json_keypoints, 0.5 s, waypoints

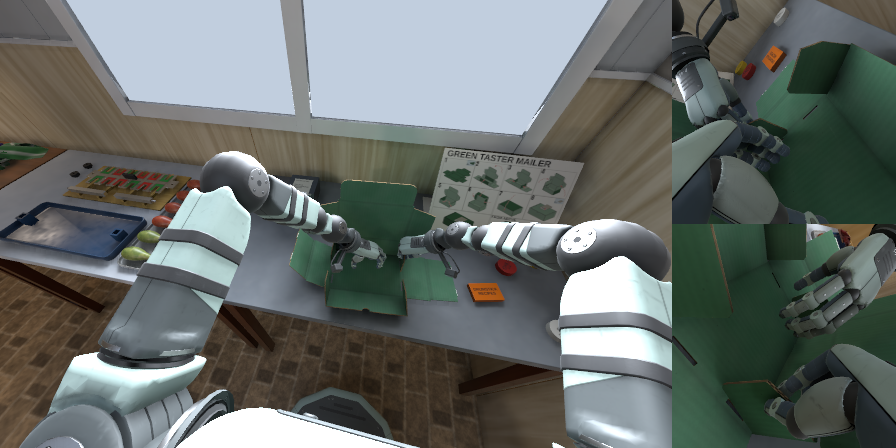R 576 -116 63, 24 0 -97, 0 100 0, 0, tips 13 39 102, 13 48 105, 6 38 52, -8 36 47. L 517 2 70, 4 -1 -100, -26 96 -2, 63, tips 13 -3 105, 18 -76 105, 3 -80 105, -10 -81 102. Base. Camera 132 16 697, 64 14 -76, 21 -98 0
{"right": {"points": [547.1, -115.7, 179.5, 576.3, -125.9, 63.2, 576.4, -105.9, 63.1], "thumb": [13.3, 38.9, 102.4], "index": [13.5, 47.6, 104.9], "middle": [5.5, 37.8, 52.4], "ring": [-8.3, 35.5, 47.1]}, "left": {"points": [512.3, 3.1, 190.1, 505.7, 42.0, 69.5, 527.7, -37.9, 71.0], "thumb": [12.6, -2.7, 104.6], "index": [17.7, -76.1, 105.3], "middle": [3.4, -80.3, 105.2], "ring": [-10.5, -80.9, 102.5]}, "base": [0.0, 0.0, 0.000]}

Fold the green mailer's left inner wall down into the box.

{"right": {"points": [545.9, -115.4, 177.7, 574.3, -126.4, 61.2, 574.5, -106.2, 61.1], "thumb": [19.3, 67.9, 83.4], "index": [22.5, 12.6, 80.9], "middle": [5.5, 37.8, 52.2], "ring": [-8.3, 35.6, 47.0]}, "left": {"points": [473.0, 0.1, 207.6, 478.4, 11.9, 84.6, 510.2, -37.6, 95.8], "thumb": [13.6, -23.1, 103.5], "index": [17.6, -63.6, 105.2], "middle": [3.3, -68.9, 105.2], "ring": [-10.5, -70.0, 102.5]}, "base": [-0.1, 0.2, 0.000]}
